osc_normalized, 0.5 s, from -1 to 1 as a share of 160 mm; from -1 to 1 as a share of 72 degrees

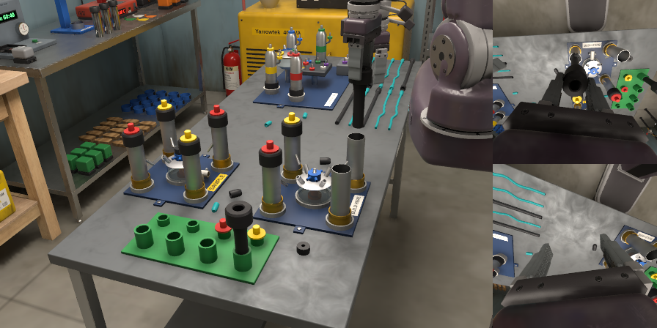R 287 -375 231, 0 0 -100, -49 87 0, 92. L 279 -131 319, 0 0 -100, 23 97 0, 44. Base. Camera 99 947 681, 36 -80 -48, -92 -38 -6

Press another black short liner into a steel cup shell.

[0.000, 0.000, 0.000, 0.000, 0.000, 0.000, -0.95, 0.006, 0.000, -0.105, 0.000, 0.000, 0.000, 0.10, 0.000, 0.000, 0.000]
